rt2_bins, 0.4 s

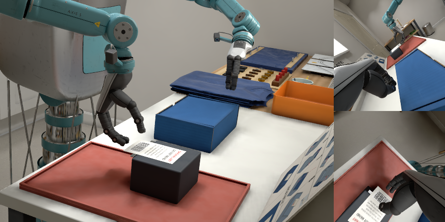R 443 -371 911, 67 0 -74, -74 0 -67, 40, tips 15 19 124, 21 74 125, 4 74 125. L 530 71 940, 6 -25 -97, -21 94 -26, 0, tips 14 -39 123, 22 -48 125, 5 -50 125. Base. Camera 863 -1189 1281, -36 87 -32, 91 41 9

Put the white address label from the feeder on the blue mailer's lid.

0 135 128 115 128 128 128 148 128 128 128 128 128 128 128 128 128 128 128 128 128 128 128 255 128 128 128 128 128 128 128 128 128 128 128 128
